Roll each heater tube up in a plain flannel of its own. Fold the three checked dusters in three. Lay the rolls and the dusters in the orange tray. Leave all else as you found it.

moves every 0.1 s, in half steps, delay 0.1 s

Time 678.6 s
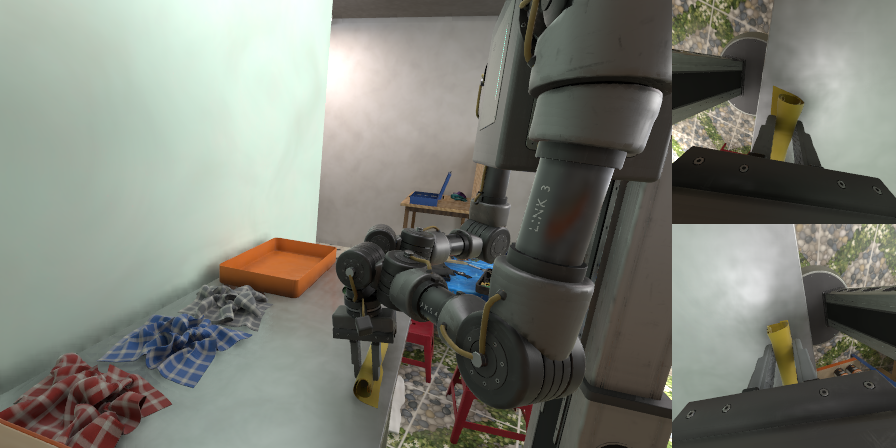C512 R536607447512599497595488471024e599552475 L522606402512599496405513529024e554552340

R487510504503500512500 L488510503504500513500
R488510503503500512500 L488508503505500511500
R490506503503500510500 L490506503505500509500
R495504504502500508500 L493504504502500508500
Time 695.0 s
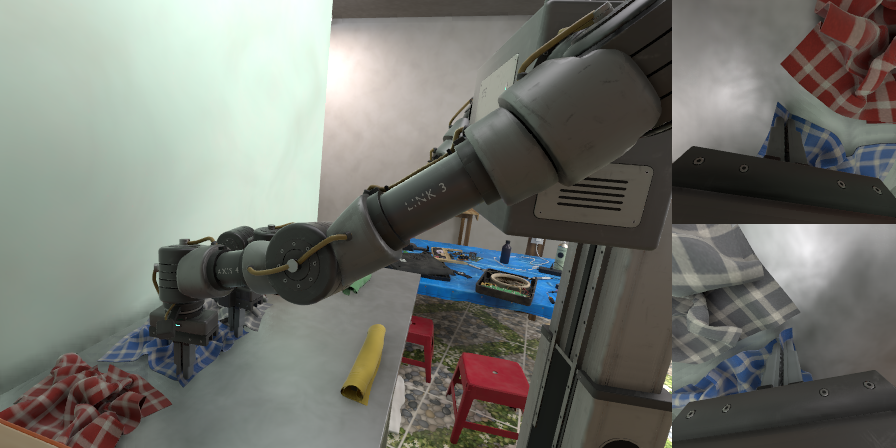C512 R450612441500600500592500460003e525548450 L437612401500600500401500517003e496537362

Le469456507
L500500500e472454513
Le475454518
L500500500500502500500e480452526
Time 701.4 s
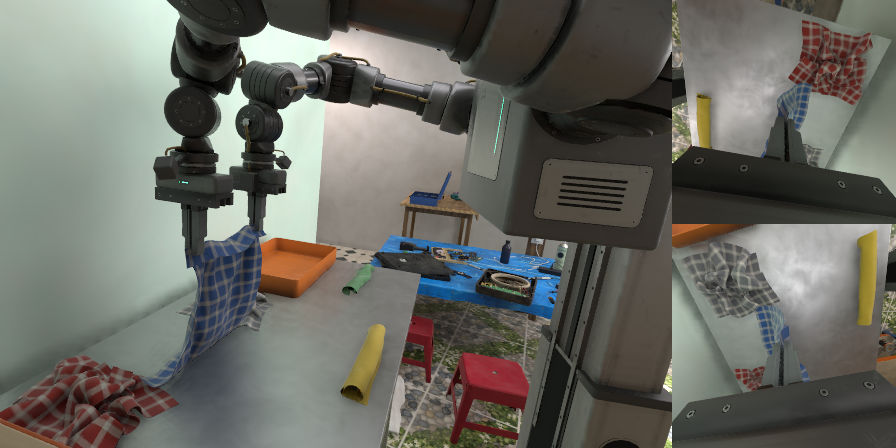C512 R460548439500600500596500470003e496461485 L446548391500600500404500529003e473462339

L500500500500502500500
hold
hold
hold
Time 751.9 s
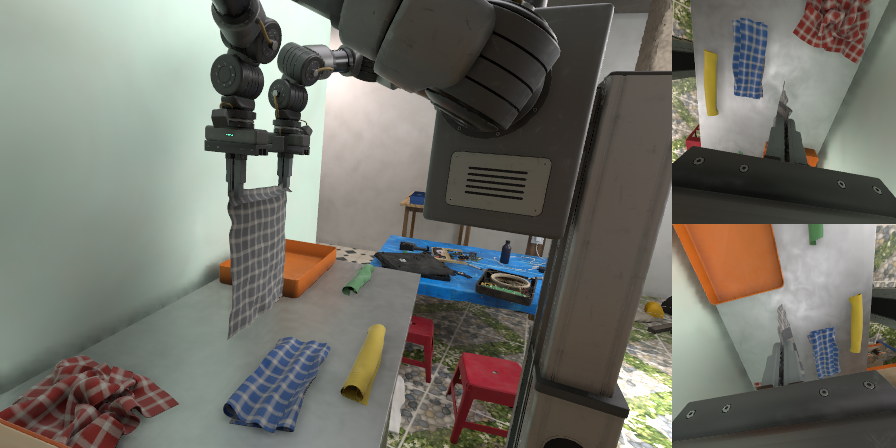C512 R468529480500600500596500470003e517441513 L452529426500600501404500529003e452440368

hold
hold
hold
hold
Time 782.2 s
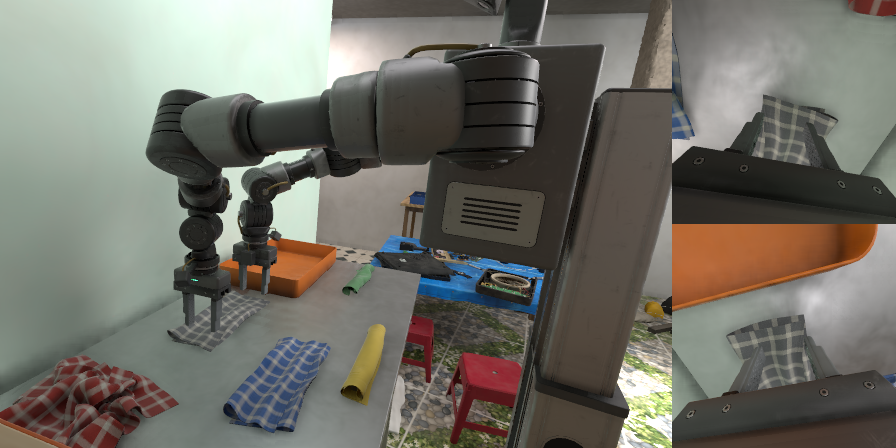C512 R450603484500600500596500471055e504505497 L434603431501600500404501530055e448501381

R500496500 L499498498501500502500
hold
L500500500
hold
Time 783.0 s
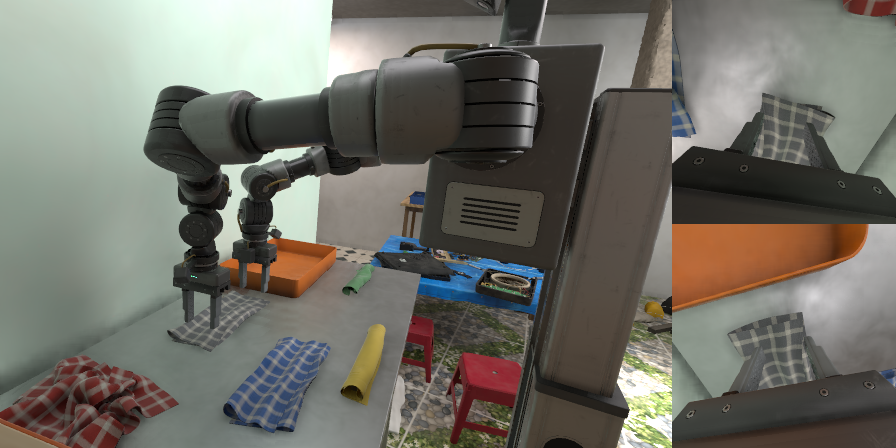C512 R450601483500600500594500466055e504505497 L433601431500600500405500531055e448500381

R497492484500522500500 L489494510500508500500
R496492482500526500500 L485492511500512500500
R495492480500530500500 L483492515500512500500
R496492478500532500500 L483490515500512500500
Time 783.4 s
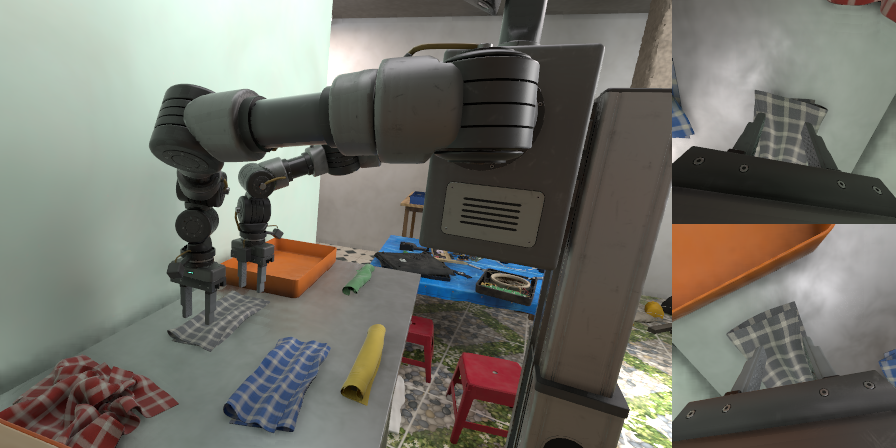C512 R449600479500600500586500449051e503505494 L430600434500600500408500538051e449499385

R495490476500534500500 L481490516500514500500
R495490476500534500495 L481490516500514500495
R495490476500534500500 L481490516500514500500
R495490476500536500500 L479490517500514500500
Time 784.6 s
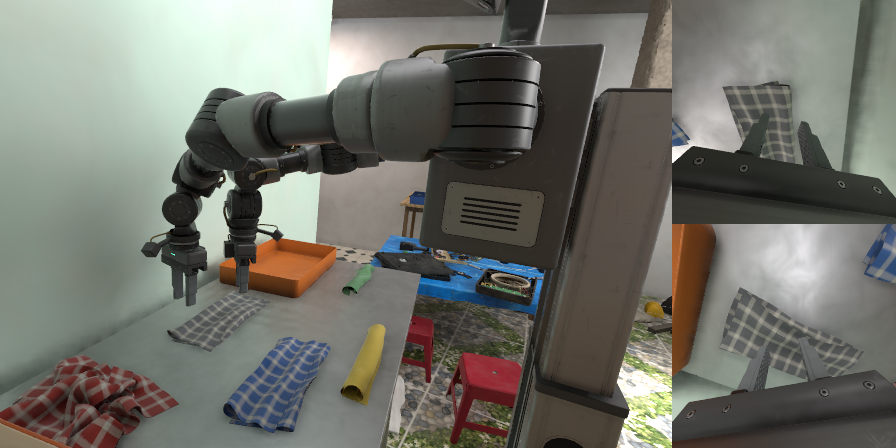C512 R446594467500600500539500408041e501504485 L419594442500600500420500560041e456498399

R500498496e498496496
Re500498500
hold
hold
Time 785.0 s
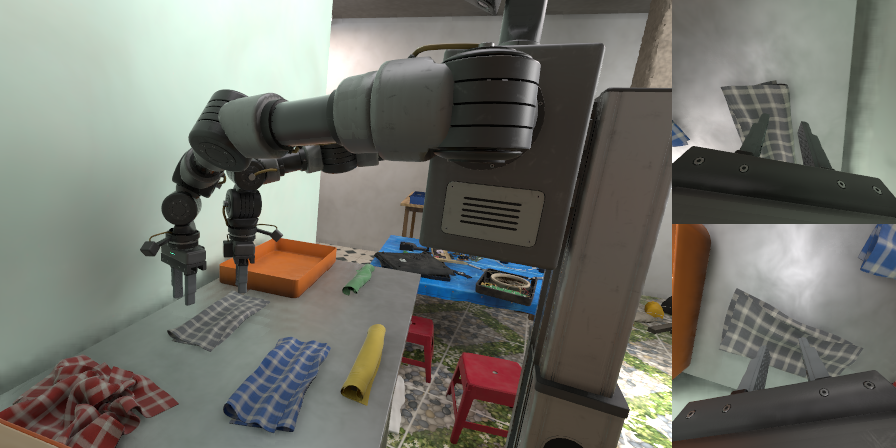C512 R446594466500600500537500407041e500503484 L419594443500600500421500561041e457498400

B500500501
B500500507
B500500520
R499500498 B500500535
R498500495 L499500494 B500500548
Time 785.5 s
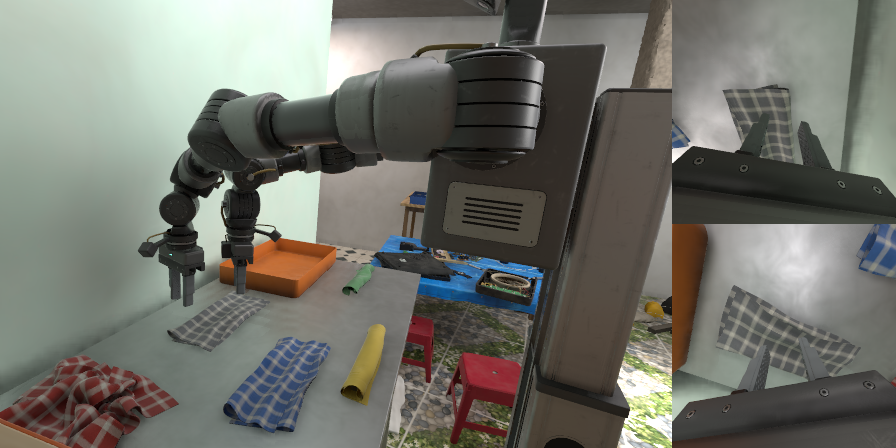C512 R444594462500600500540500408041e496503480 L418594437500600500419500558041e457498393

L499500492 B500500558
R501500496 B500500567
B500500571
B500500575
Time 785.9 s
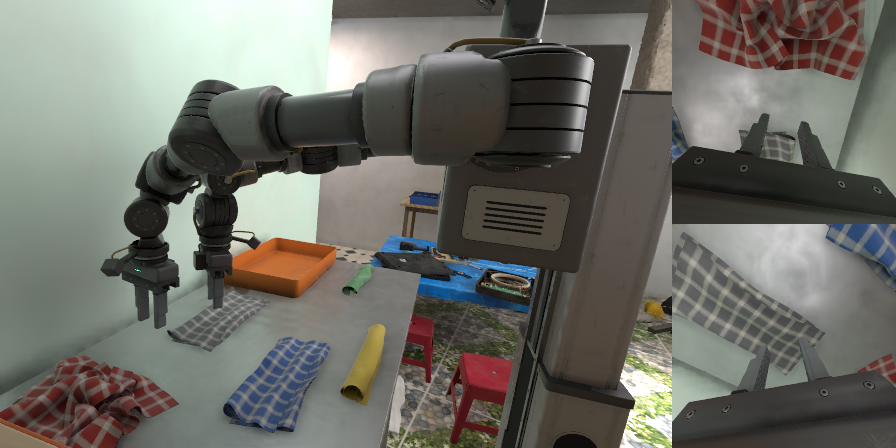C512 R435594435500600500556500417041e483503462 L414594407500600500410500543041e461498369

L500500500 B499500575
R500498498 B499500572
B499500565
B500500556
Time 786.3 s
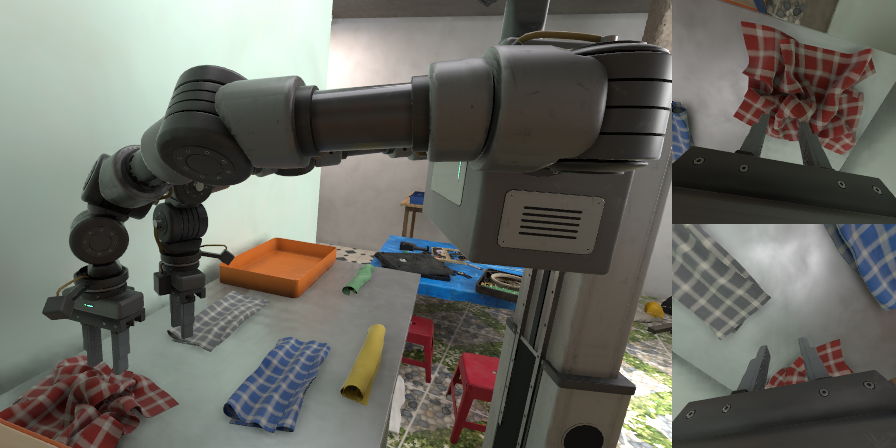C512 R432594407500600500571500429041e475503444 L416594374500600500403500524041e468498350

R500500504 B500500545
R500500506 L500498504 B500500533
L500498504 B499500518
R500500504 L500498504
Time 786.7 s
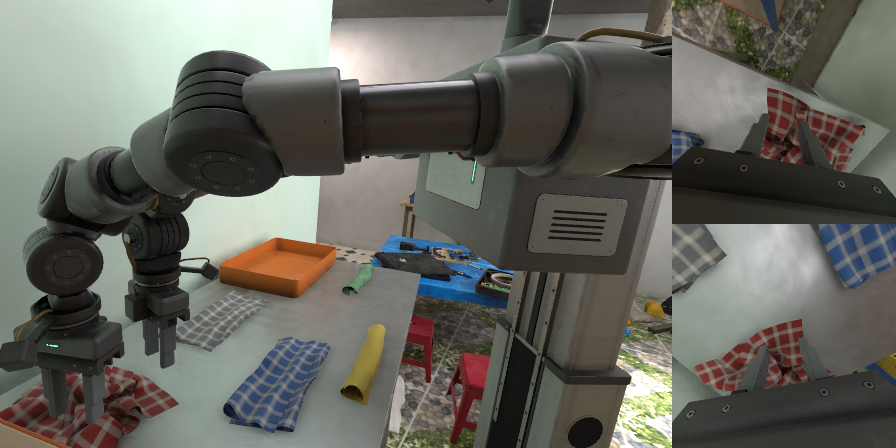C512 R433594386500600500580500440041e470503429 L422594351500600500401500511041e476498335

L499500506
hold
hold
R500500500
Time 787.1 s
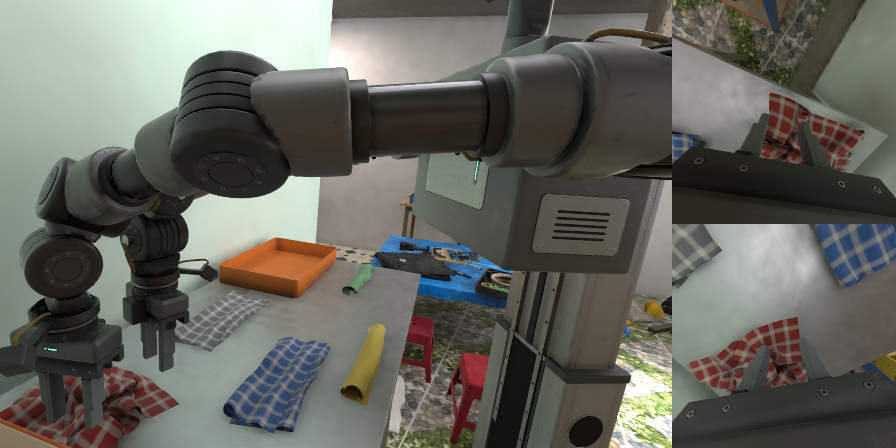C512 R433594385500600500581500441041e470503428 L423594351500600500400500510041e477498335

hold
L502498500
hold
hold
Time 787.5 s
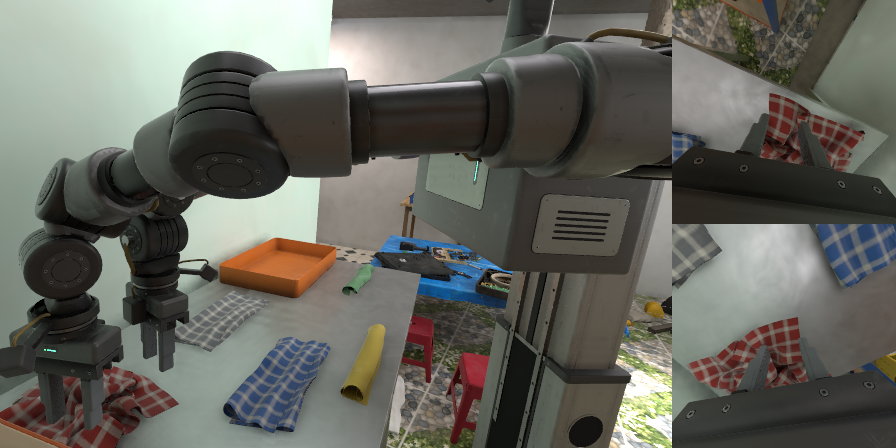C512 R433594385500600500581500441041e469503429 L423594351500600500400500510041e477498334

hold
R500504500500502500500 L502504500500498502496
R500508500 L502510502500498502493
R500514500500504500500 L504518502500496504500
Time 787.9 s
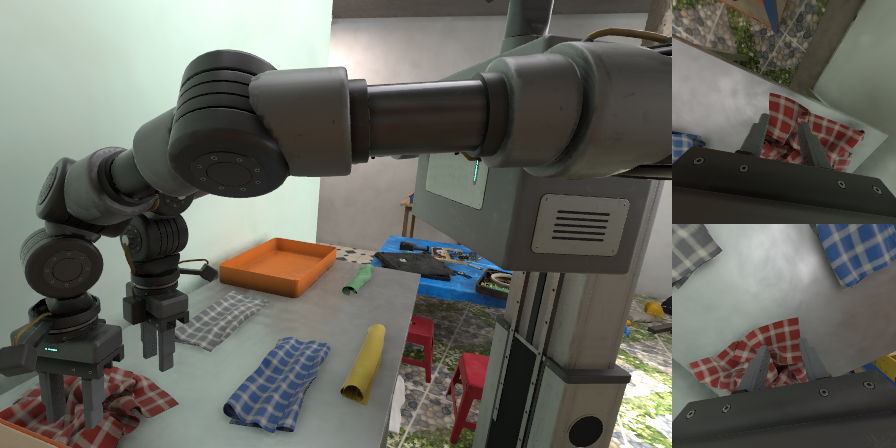C512 R433595385500600500580500440041e470504428 L423595351500600500400500509041e477499334

R500520500500506500500 L506524503501494506493
R500524500500508500500 L506528503501494508495
R500524498500508500500 L506532503501494506495
R500524498500506500500 L504532502502496504500
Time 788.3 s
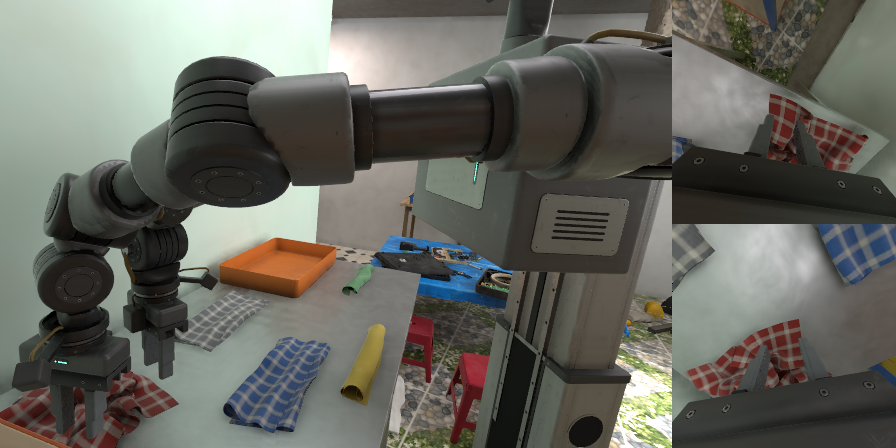C512 R433598385500600500578500437041e471507427 L424599351496600500400496505029e478501330

R500524500 L502532500500498504500
R498520502 L502530500
R500518500 L502530502
R500518498 L500526500
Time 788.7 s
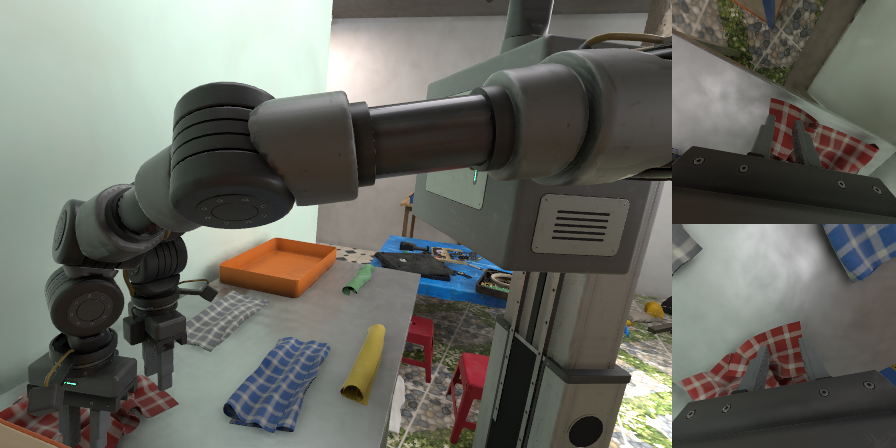C512 R433603385500600500576500435041e473510424 L424606351493600500400493503025e478506330

R500516500 L500524500
R500514500 L500516500
R500514500 L500512502
R500514500 L500508500
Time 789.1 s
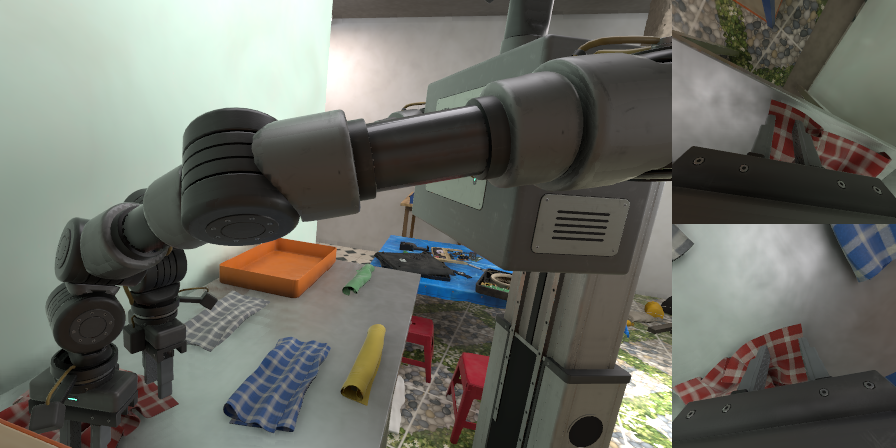C512 R433607385500600500576500435041e475513421 L424611351493600500400493503025e479510333

R500512500 L500504500500498500505
R500510500 L498502500
R500510500e505506493 L496502500500500500509
R500508500e505504495 L494502501
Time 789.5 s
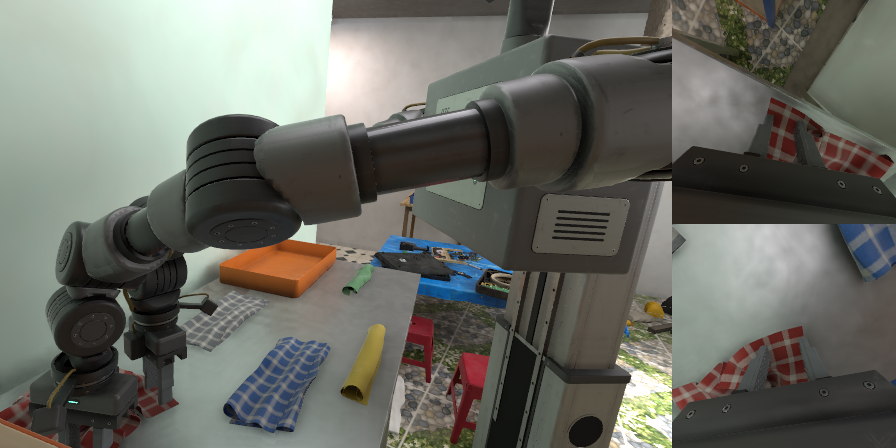C512 R433610385500600500576500435041e478516418 L424612351493600500400493503034e480511334

R500506500e505504495 L494502501
R500504500e505504495 Le504512502
R500502500e502502498 L498502500500500502500e504520500
Le508528503
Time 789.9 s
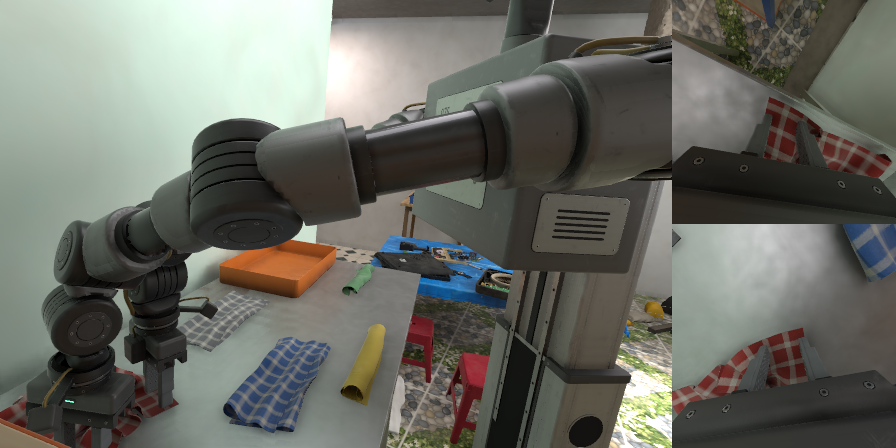C512 R433611385500600500576500435041e479516417 L423612352493600500400493503034e480513336

hold
Le507520509
hold
Le505518511
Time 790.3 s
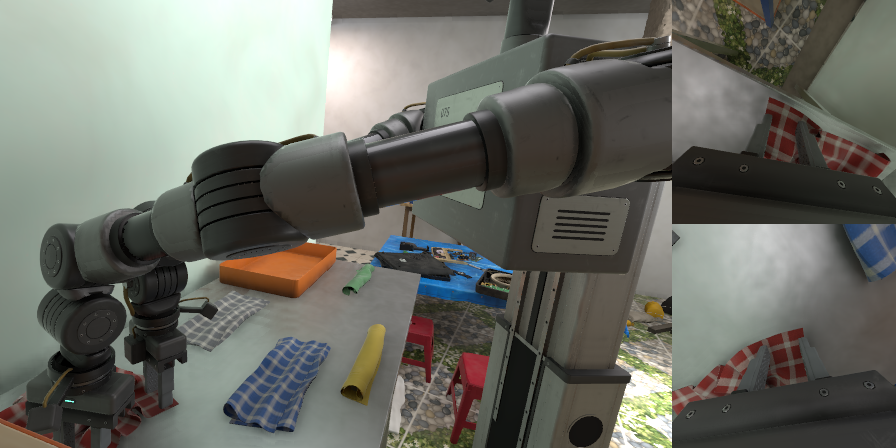C512 R433611385500600500576500435041e479516417 L423612352493600500400493503034e481517338

hold
Le503514510
hold
hold
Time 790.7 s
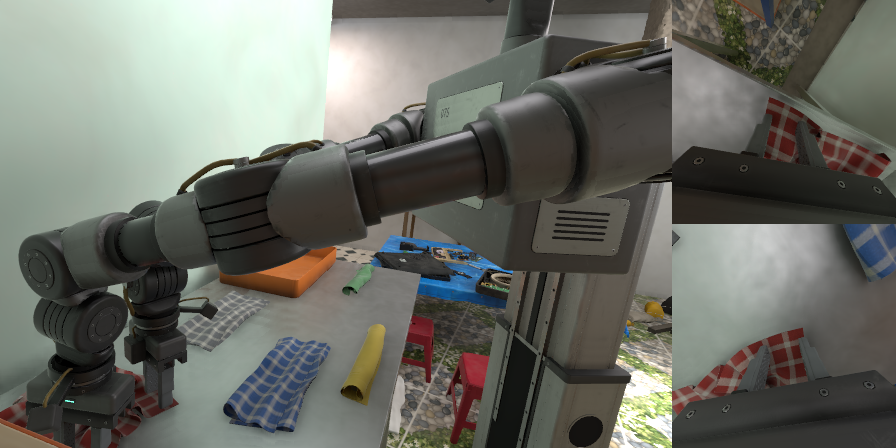C512 R433611385500600500576500435041e479516418 L423612352493600500400493503034e482519340

Le503512488
Le506518481
Le507520479
L498504498e509522477
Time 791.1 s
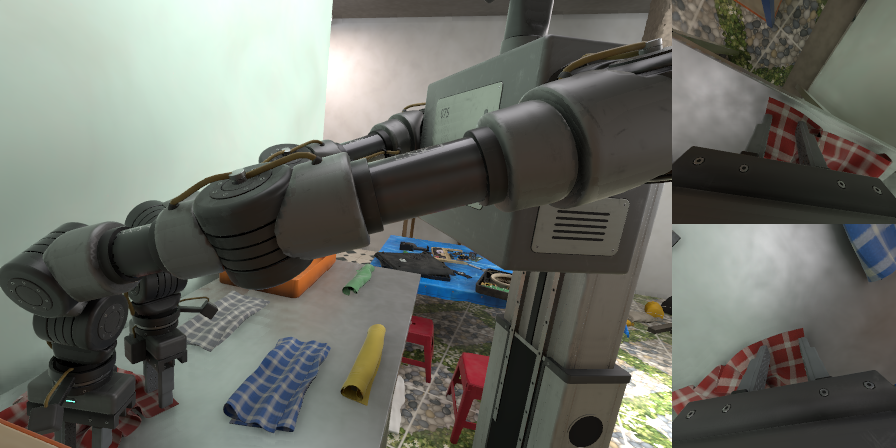C512 R433611385500600500576500435041e479516418 L423612352493600500400493503034e483522337

Le509522479
Le513528479
Le514532482
Le516536484
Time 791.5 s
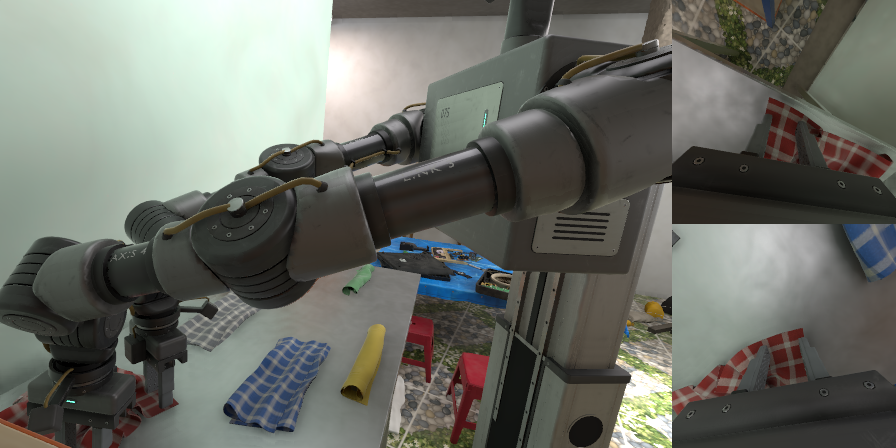C512 R433611385500600500576500435041e479516417 L423612352494600500400494503034e485527333

Le520540486
Le521542490
Le523542495
L496502500500498502505e526544499
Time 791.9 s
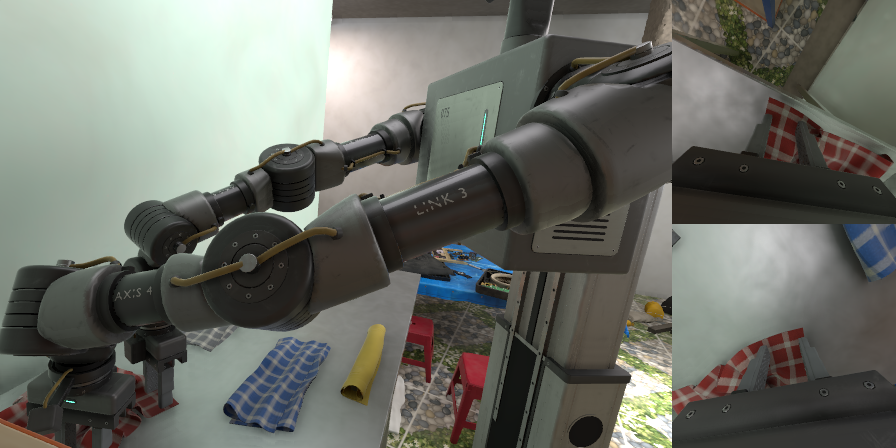C512 R433611385500600500576500435041e479516418 L423612352494600500400494504034e489534331

R498502500e502500498 Le520532502
R500506500e502502498 L494502499
R500506500e500502498 L494502499500500500500
R500506498e500502500 L494504499500500498500
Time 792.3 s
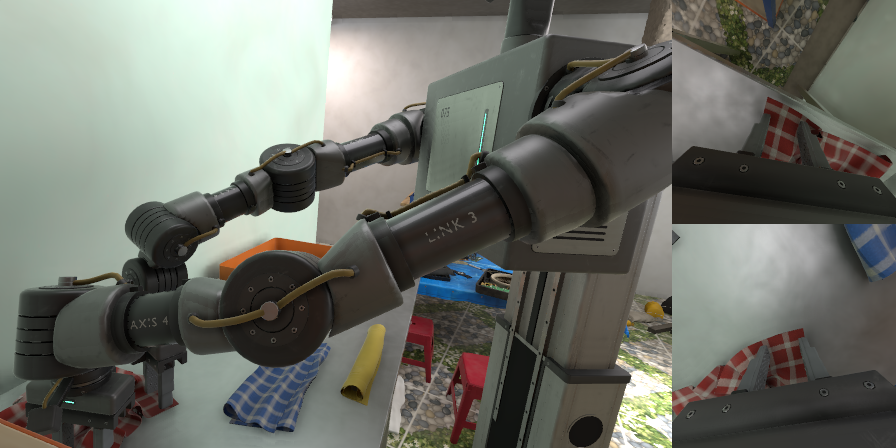C512 R433612385500600500576500435041e479517417 L423612351494600500400494503039e491537332

R498506500e500502498 L494504501500500498500
R498506500e504504497 L496506502498500496500
R500506500e504506497 L496506502498500496500
R500506500e502504496 L496506500498500496500
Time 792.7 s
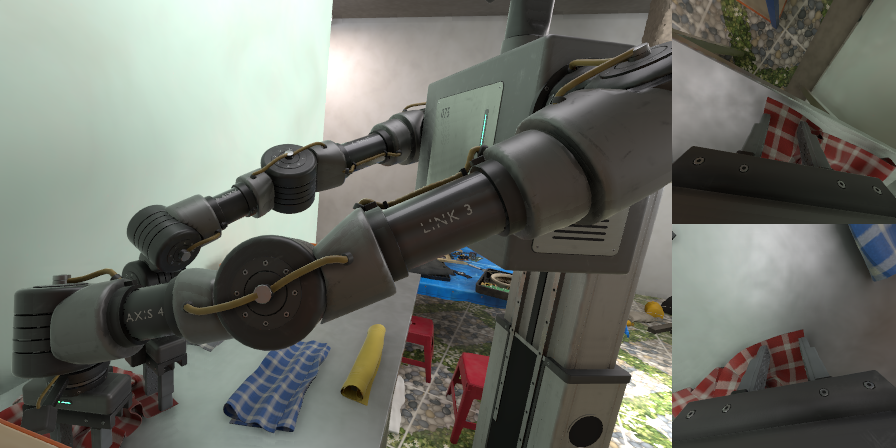C512 R433612385500600500576500435041e479517417 L423612351499600500400499503039e488533334

Re502504498
L496506500500498500500
hold
hold
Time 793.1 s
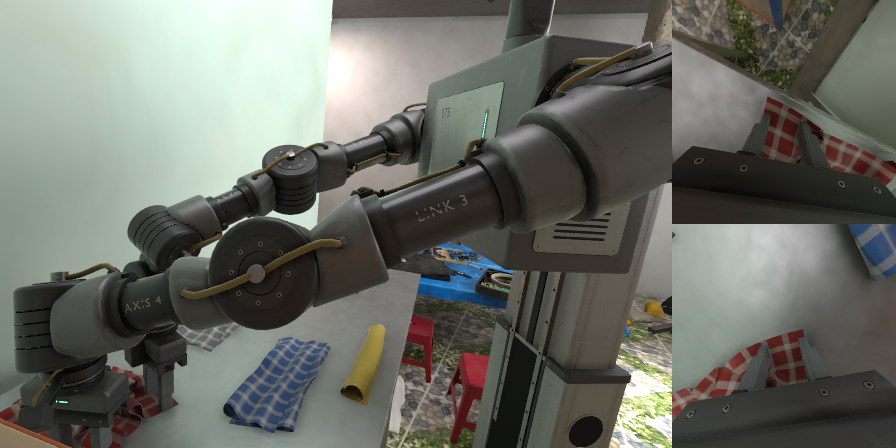C512 R433612385500600500576500435041e480517417 L423612351500600500400500503039e487531335

R500506500500502500496
hold
hold
hold
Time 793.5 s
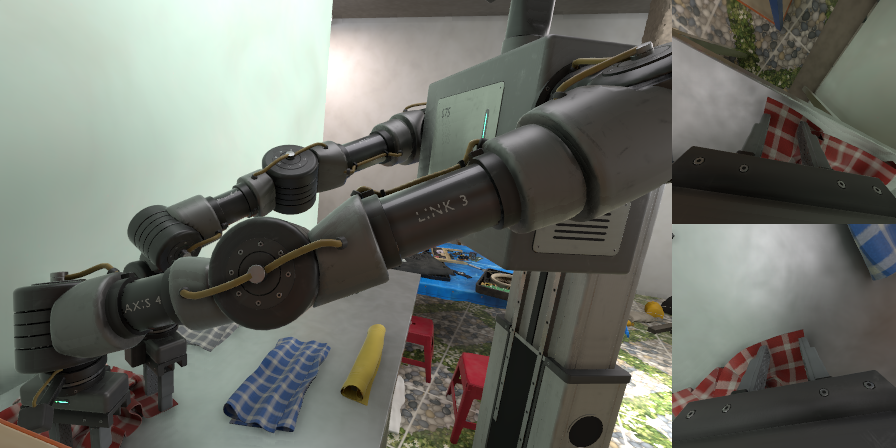C512 R433612385499600500576500434037e480517417 L423612351500600500400500503039e487531335

R500506500500500498496 L496506500500500500493
hold
hold
hold
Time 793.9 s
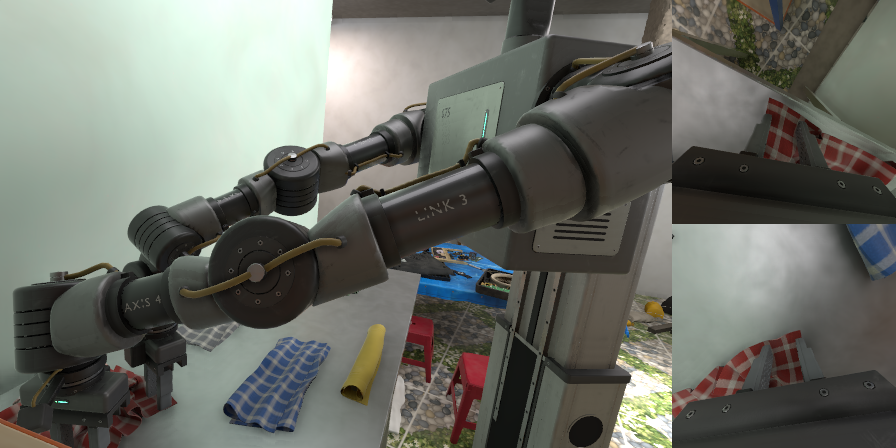C512 R433612385500600500576500434034e480518416 L423612351500600500400500503032e487531335

hold
hold
R500506500500500500493 L496506500500500502493
hold
L498506500500498500500
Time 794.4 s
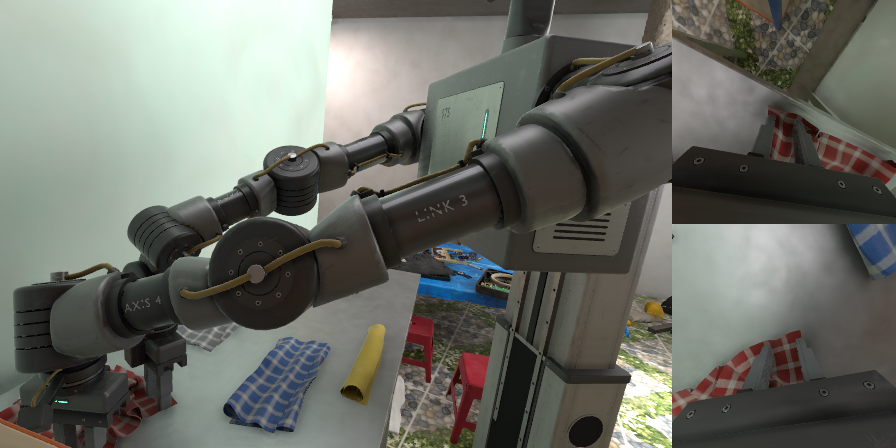C512 R433612385500600500576500434027e480518416 L423612352500600500400500504025e487531335

hold
R500506502500500500497
R500506502500500500497
hold
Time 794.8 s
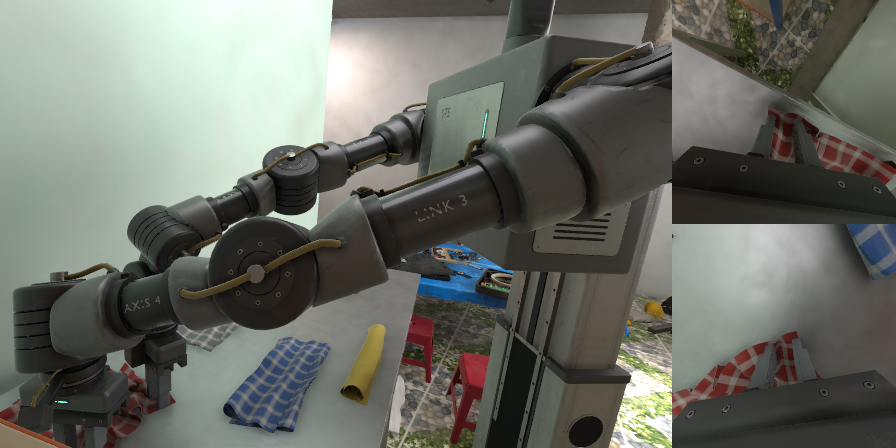C512 R433612385499600500576500434024e480517416 L423612352500600500400500503025e487531335

hold
hold
hold
hold
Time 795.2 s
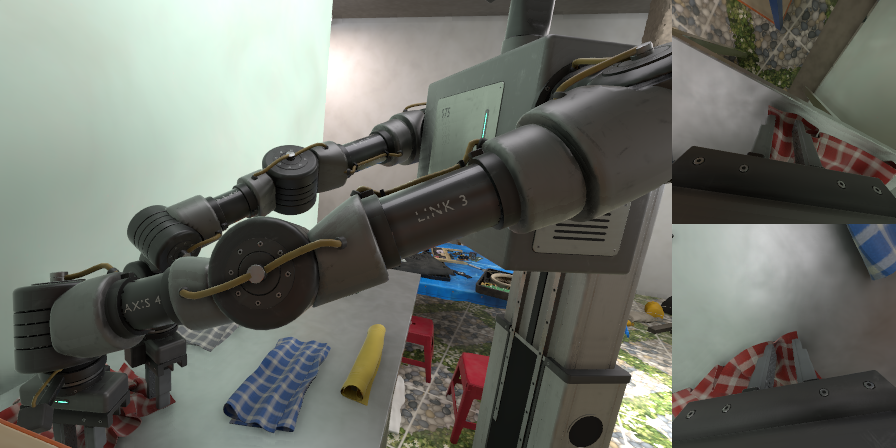C512 R433612385499600500576500434024e480517416 L423612352500600500400500503025e487531335

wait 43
R500506502500500500496 L498506500500500500494
hold
hold
hold
R500506500500500498495e502502498 L496504500500500502496
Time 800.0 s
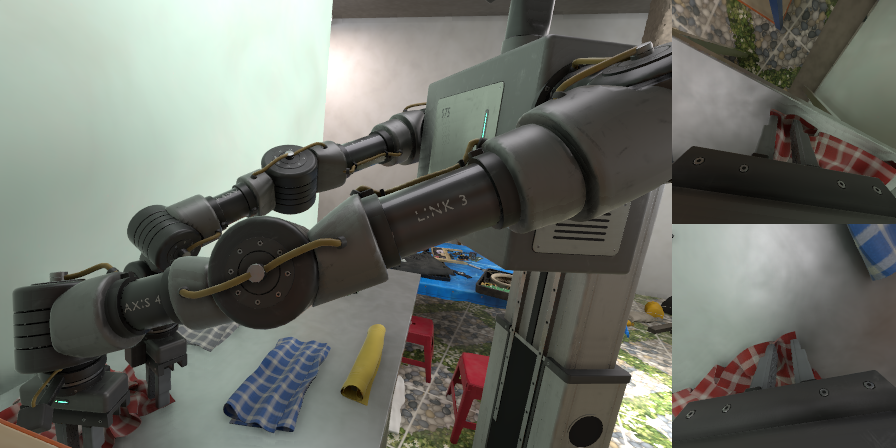C512 R433612385499600500576500435020e479517417 L423612352500600500400500503020e487531335

hold
hold
L496504500500498500500
R500506502500500500496 L496504500500498500496
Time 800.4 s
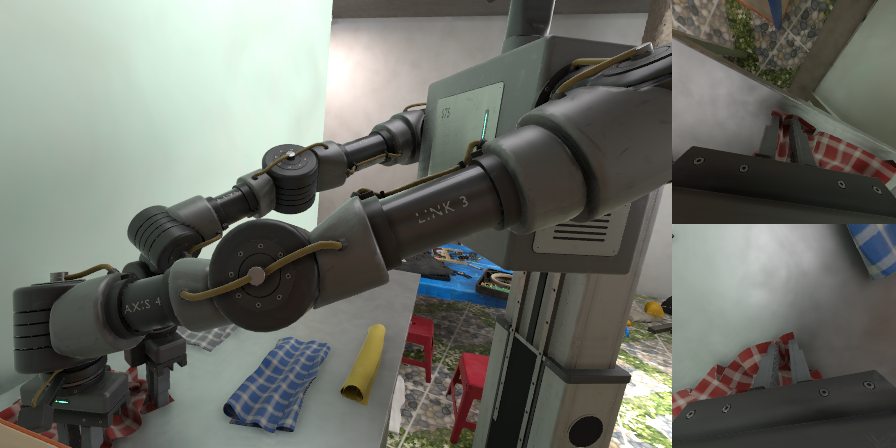C512 R433612385500600500576500434016e479517417 L423612352500600500400500504016e487531334

hold
R500504500
L496502500
R500504500500500500497 L496502500500500500497
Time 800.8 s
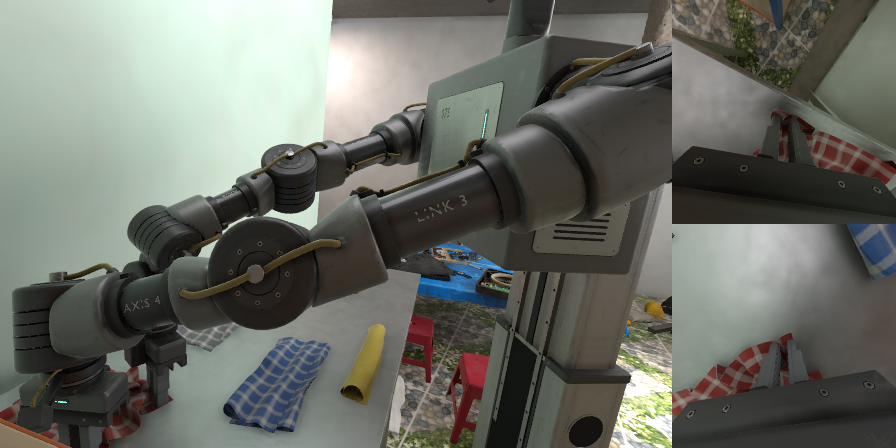C512 R433612385500600500576500435012e479517417 L423612352500600500400500503012e487531335

L496502500500500502497
R500502502 L496500500500500502497
hold
L496500500500498500505
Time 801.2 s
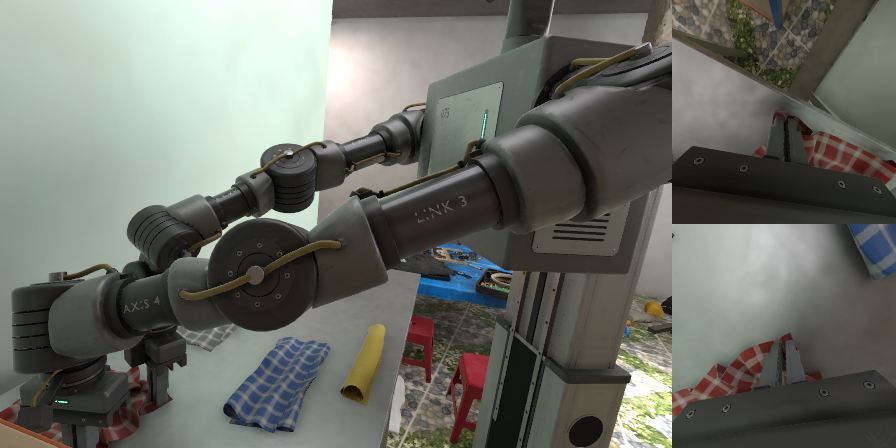C512 R433612385500600500576500435007e479517417 L423612352500600500400500504004e487531334

R500502500500500500497 L496500500500498502503
hold
R502500500500500500504
R502500500500500500497 L496500500498500500497
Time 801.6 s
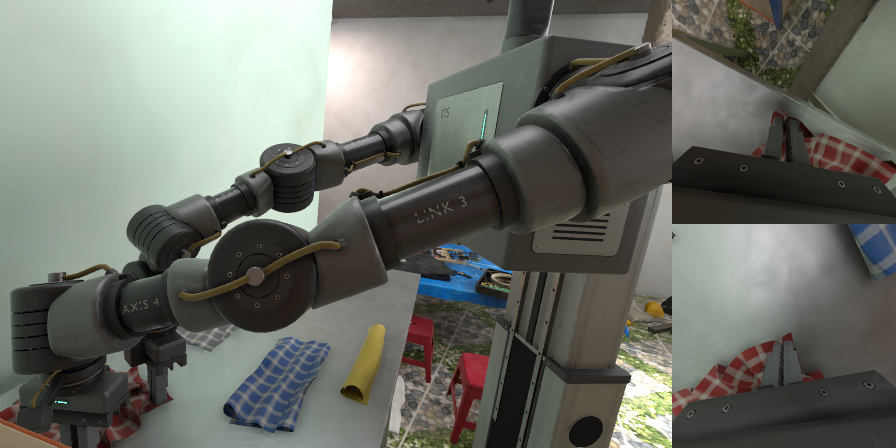C512 R433612385499600500576500435003e478516418 L423612351500600500400500503004e487531334

hold
L498498502
L498498500
hold
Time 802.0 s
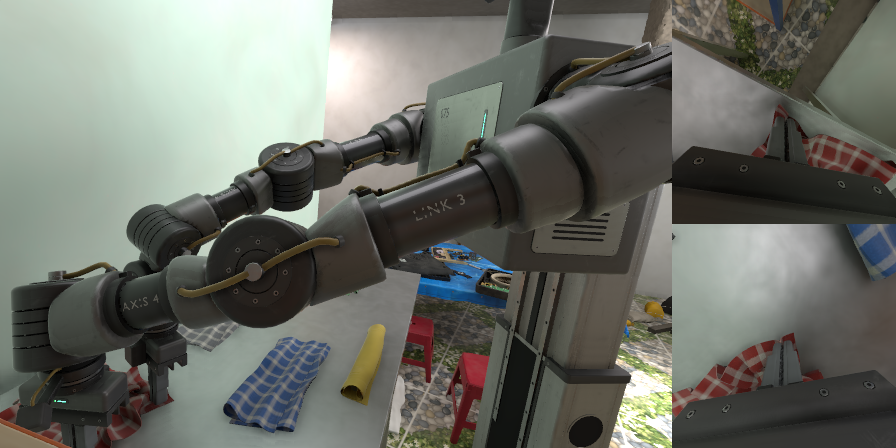C512 R433612385499600500576500435002e478516418 L423612352501600500400501503003e487531335

hold
hold
hold
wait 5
Le494486501
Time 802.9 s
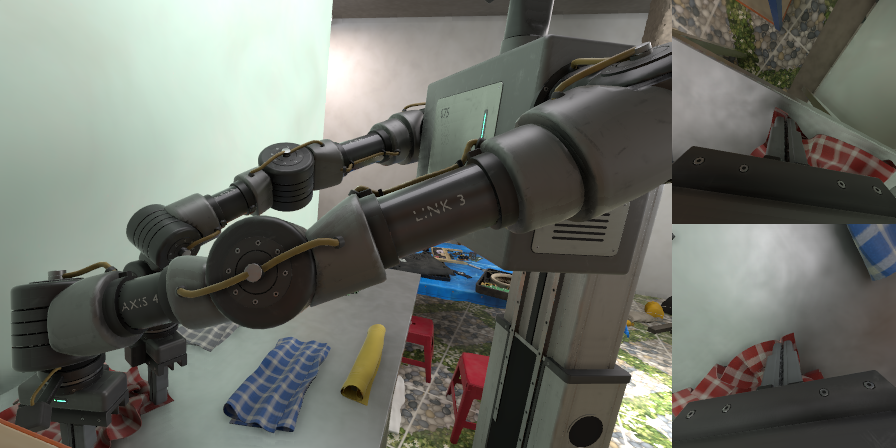C512 R433612385500600500576500435002e478516418 L423612351500600500400500503003e487531335

Le485470506
Le482460512
Re502500496 Le482458518
Re502500498 Le483458524
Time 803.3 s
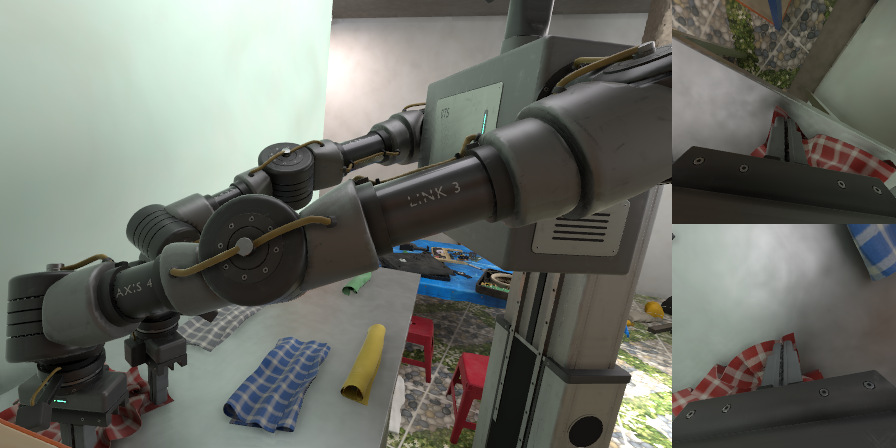C512 R433612385500600500576500435002e478516418 L423612351500600500400500503003e484524337

R500500500500498500500e498498502 Le487466523
R500496500500492500500e493494507 L502496500500504500500
R502492502500484500500e484488514 L502492498500508500500
R503486504500474500500e477480523 L502486498500512500500
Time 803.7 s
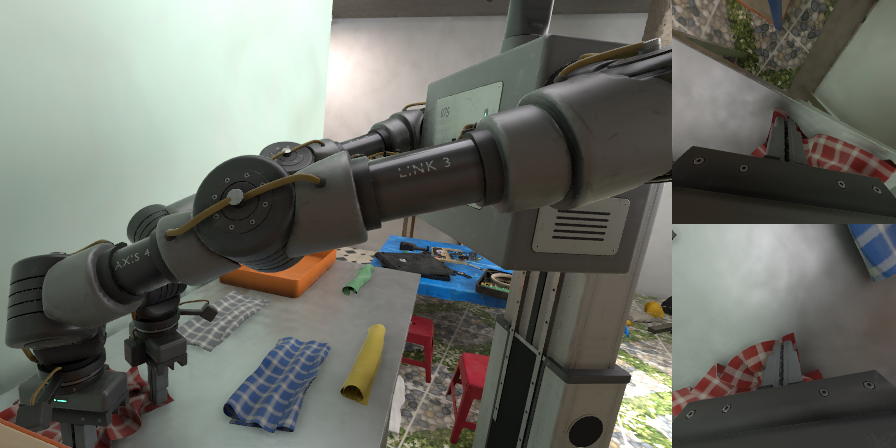C512 R433612385500600500578500437002e477515420 L423612351500600500400500505003e482519340

R505482505500468500500e477472527 L504480498500516500500e494492497
R505478505500464500500 L508476499500518500500e497492494
R507476507500462498500 L510476497502518500500e500498486
R507474507500464498500 L511474495500514500500e501502478
